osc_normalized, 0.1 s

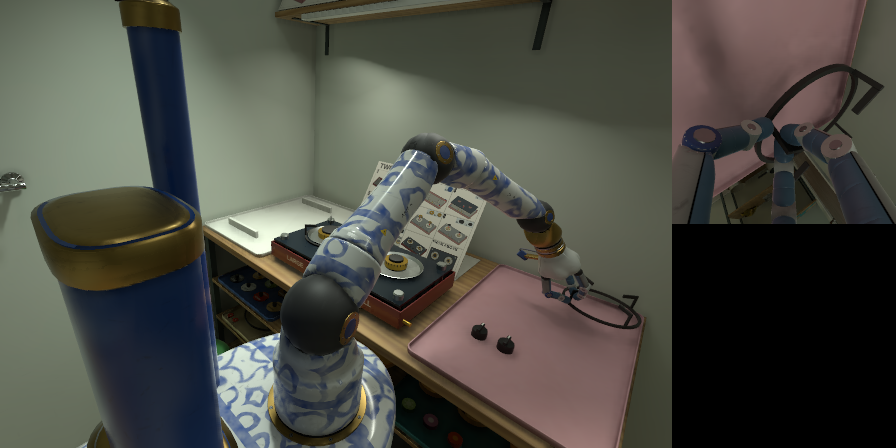R 709 -225 70, 42 -43 -80, 56 -57 60, 3, tips 0 -19 145, 4 2 146, -5 2 145. Base. Camera -220 -291 527, 67 64 -38, 70 -71 4

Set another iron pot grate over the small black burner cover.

[-0.008, 0.008, 0.067, 0.000, 0.000, 0.000, 0.95, 0.000, 0.000, 0.000, 0.000, 0.000, 0.000, 0.000, 0.000, 0.000, 0.000, 0.000, 0.000]
